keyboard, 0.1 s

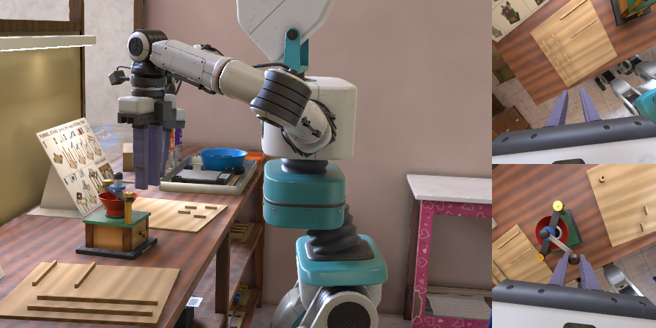R -222 373 1774, -9 100 -1, 71 7 70, 26. L -182 300 1344, 0 100 0, 46 0 89, 30. Base. Camera 573, 1 19 98, 100 -3 0

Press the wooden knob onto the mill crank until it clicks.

R> a1 r2 l1 x12
